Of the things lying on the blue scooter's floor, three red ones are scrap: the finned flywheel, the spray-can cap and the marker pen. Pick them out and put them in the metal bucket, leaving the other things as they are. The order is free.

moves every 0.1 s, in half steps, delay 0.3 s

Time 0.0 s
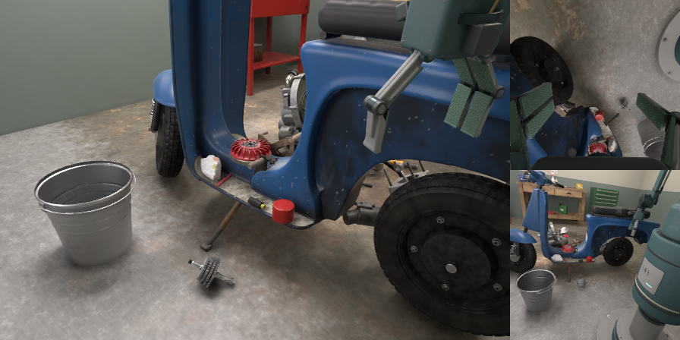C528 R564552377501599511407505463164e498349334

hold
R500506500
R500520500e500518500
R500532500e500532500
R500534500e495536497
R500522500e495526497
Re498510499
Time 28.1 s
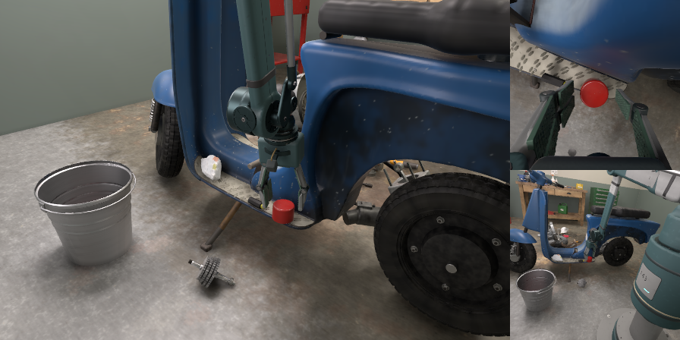C528 R524638464510599509593494463090e484430408

R499510498
hold
R500500500
hold
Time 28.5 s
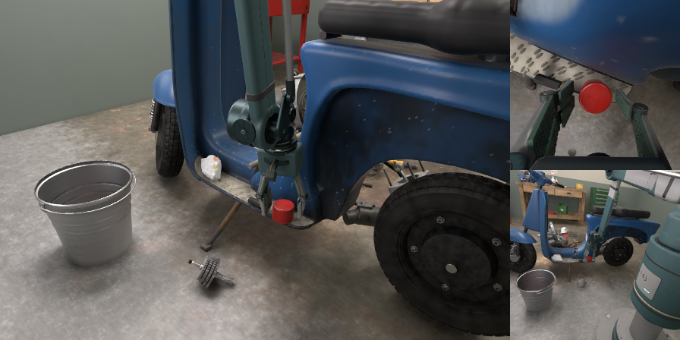C528 R524645464510599509593494463090e485437409

R500500500498500501467
hold
hold
hold
hold
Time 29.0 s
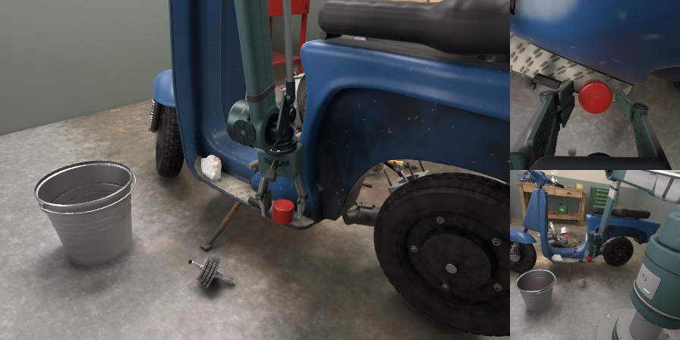C528 R523645464510599509593494463090e485437409

hold
hold
hold
hold
hold
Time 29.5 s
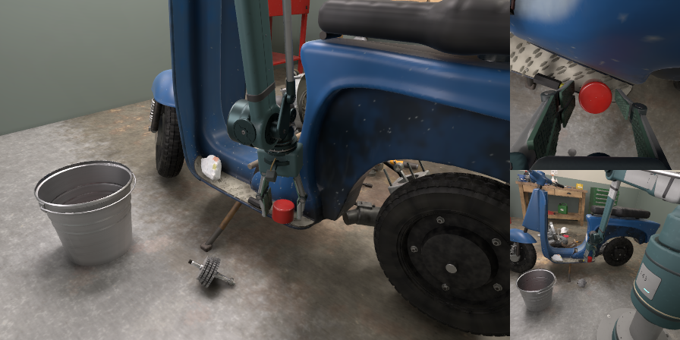C528 R523645464510599508593494463087e485437409

hold
hold
R500478500
R498452501
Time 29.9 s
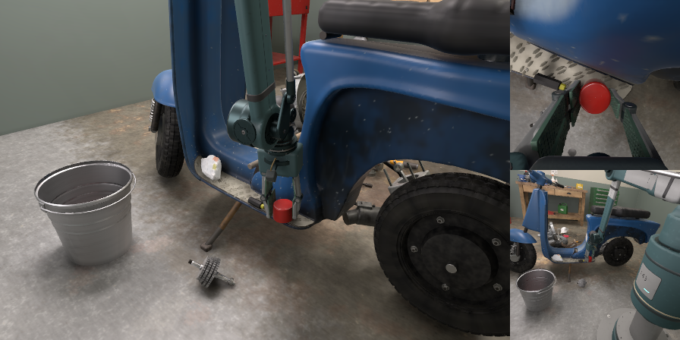C528 R523645464510599508593494463061e485437409

R487428506500498500500
R472414510502496499500
R447416517502492499500
R426430525500488500500
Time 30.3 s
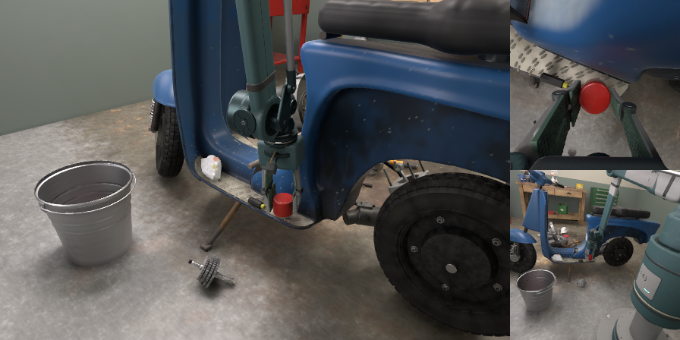C528 R523638464510599508593494463060e484432408

R413442529500488500500
R409446530500488500500
R407450532502486501500
R408450536504488501500
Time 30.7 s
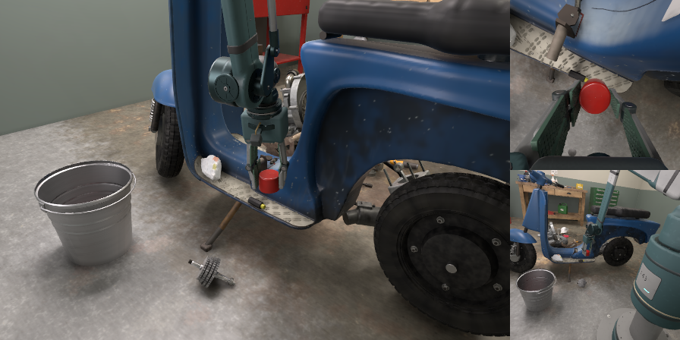C528 R510621469510599509595493470060e475415408

R413454545511490501500
R413460554515490500500
R412470556516488500500
R409478555517488501500
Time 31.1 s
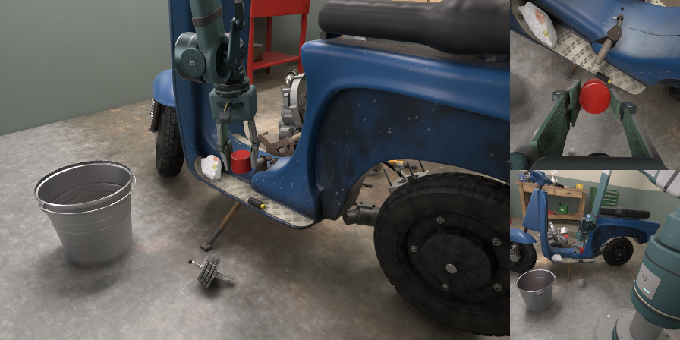C528 R492611475510599511597493477060e461404411

R403488548517488501500
R400494543515488502500
R396500536509488504500
R394506528502488506500
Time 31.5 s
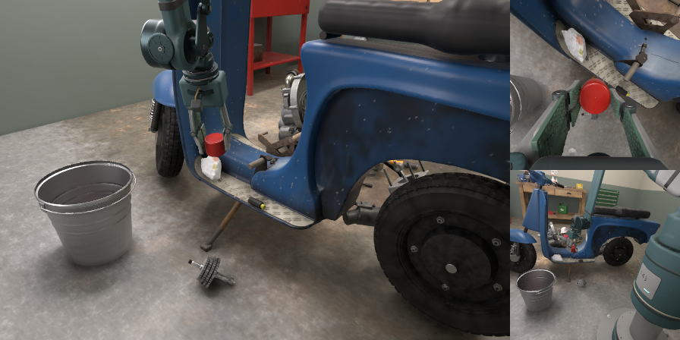C528 R470603488510597523599493485060e447397413

R391510520495488505500
R390512514491488505500
R391516510489486505500
R391520506489486505500
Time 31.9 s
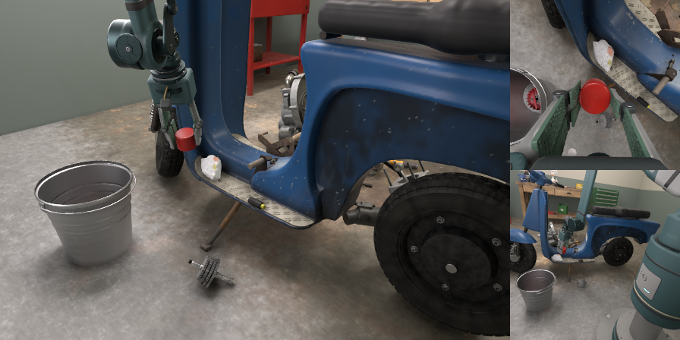C528 R447603495507596528600495494060e433397416

R392522501489488505500
R393522495489488505500
R393524491488488503500
R394526486488486503500
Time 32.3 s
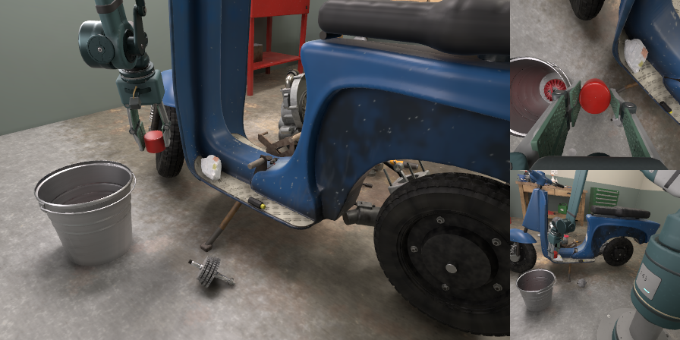C528 R423606497503598520600496503060e418400420

R396526484487486504500
R395526482487488504500
R398532479488488501500
R404540477488488501500
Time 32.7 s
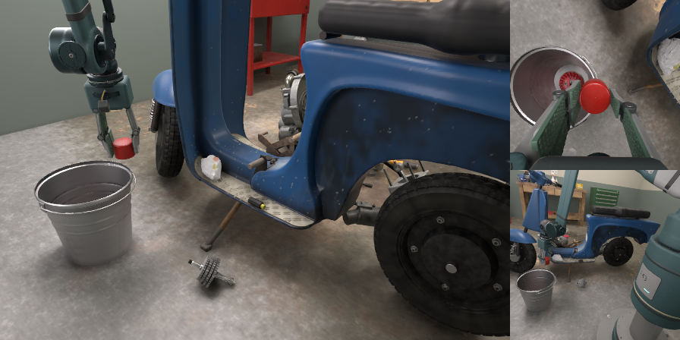C528 R399612495501599512599497513060e403405422

R424562480490490503500
R444586487494494502500
R471602492
R491604496499498502500
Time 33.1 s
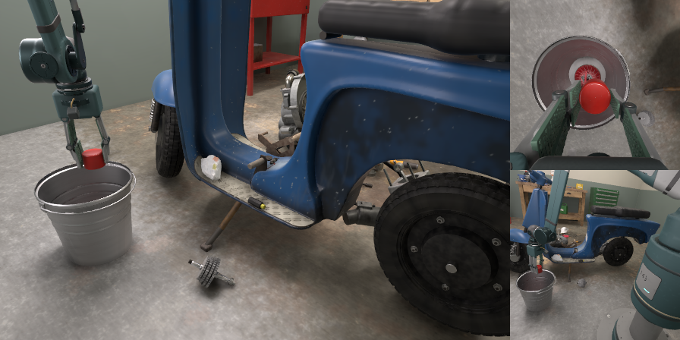C528 R377620490501600504597498522060e387411423

R498598501
R501584502
R500564500
R499544498
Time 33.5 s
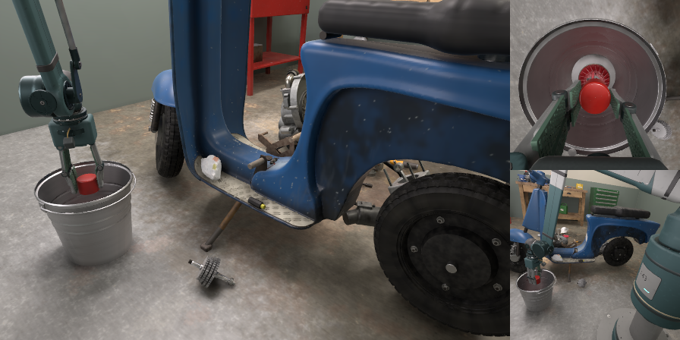C528 R371642489500600502597499525060e381431428

R500522500
hold
hold
hold
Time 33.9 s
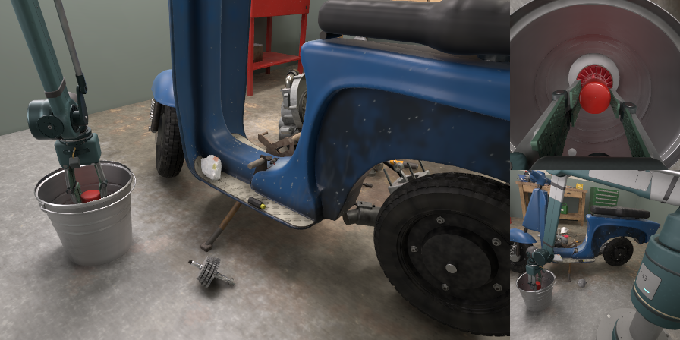C528 R371654489500600502597500525060e381445431

R500500500500500500540
hold
hold
hold
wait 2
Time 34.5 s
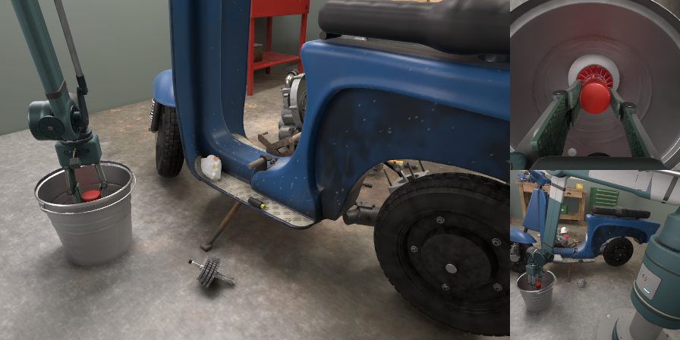C528 R371655489500600502597500525061e381446431

hold
hold
R500490500
R500472500
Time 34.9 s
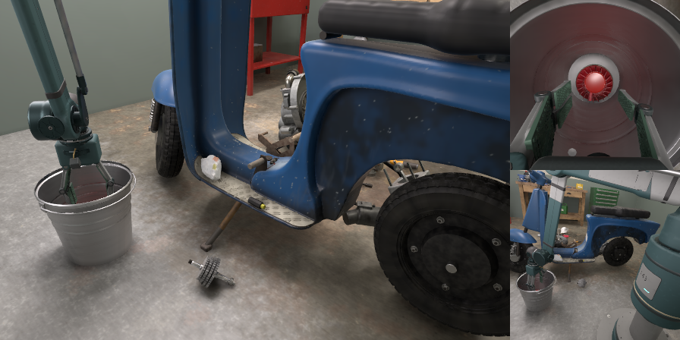C528 R371655489500600502597500525101e381446431

R500448500
R500426500
R500412500
R500404500
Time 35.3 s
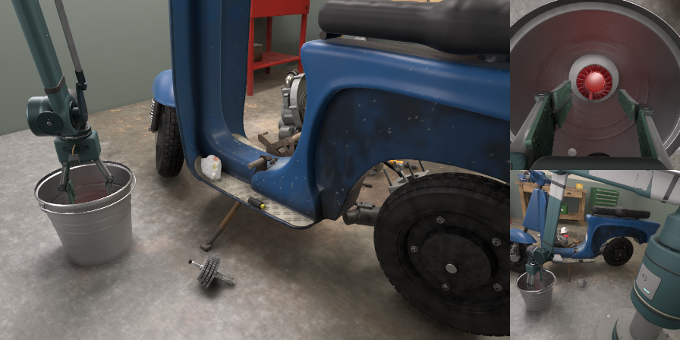C528 R371651489500600502597500525101e381443431

R499402502
R498402509504500501500
R497406513513500503500
R497408519524500504500
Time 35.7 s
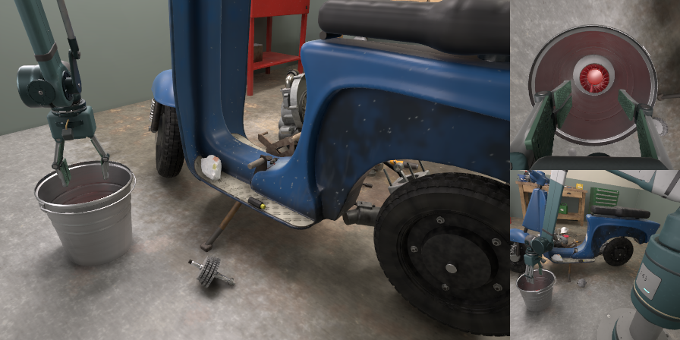C528 R371630489500600502597500525101e382425427

R496416524528500504500
R496428524528500504500
R496444522524500506500
R496456516520500505500
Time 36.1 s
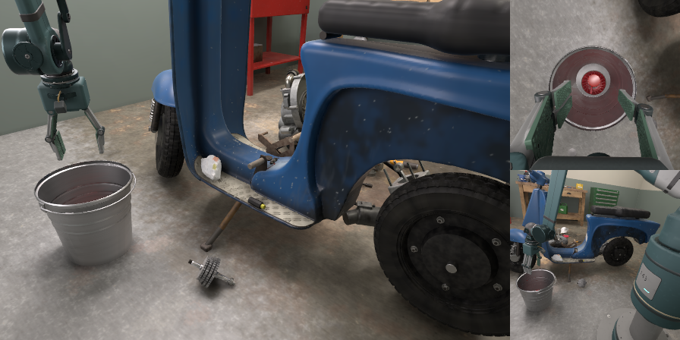C528 R371609492498599513597499525101e383405420

R499474511513500503500
hold
R499500502
R498500501502500499500
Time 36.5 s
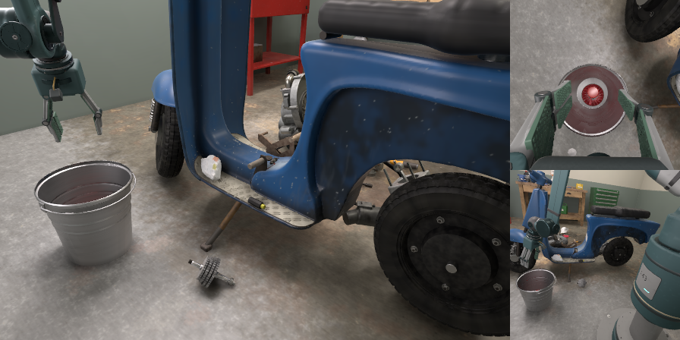C528 R370598496495596529597498524101e384394415

R500500500
hold
hold
hold
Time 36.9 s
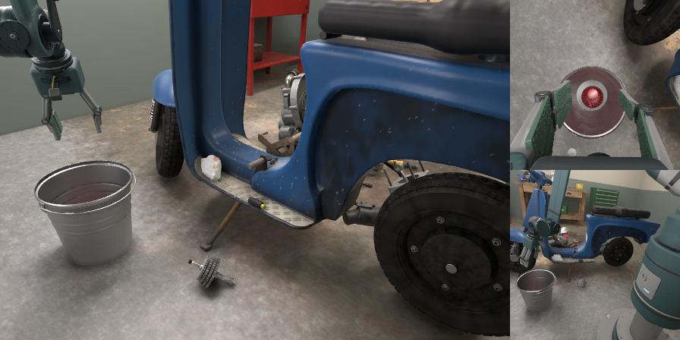C528 R370597497495595530597497524101e384393415

hold
hold
hold
hold
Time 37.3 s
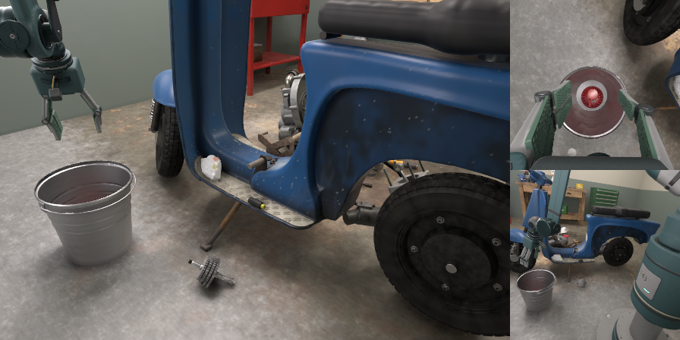C528 R370597497495595530597497524101e384393415

hold
hold
hold
hold
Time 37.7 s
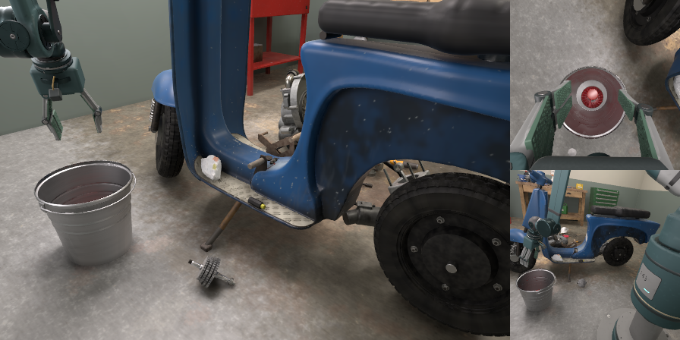C528 R370597497495595530597497524101e384393415

done
